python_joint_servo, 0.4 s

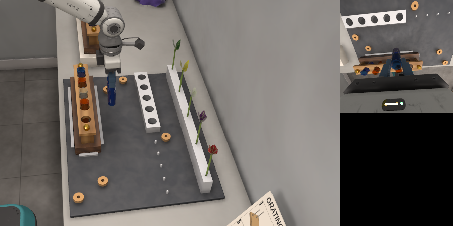R joints -8 27 99 0 53 7, 595 73 219, 1 0 -100, 0 -100 0, 29. Torso joints 562. Base. Camera 481 -999 1154, 21 68 -70, 98 -20 9
arm.servo_j([-0.135, 0.475, 1.729, 0.003, 0.928, 0.130])
arm.gripper.move(0.029)
torso.move(0.562)
base.move(0.000, 0.000, 0.000)

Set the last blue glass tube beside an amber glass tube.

arm.servo_j([-0.050, 0.290, 1.977, 0.001, 0.872, 0.046])
arm.gripper.move(0.024)
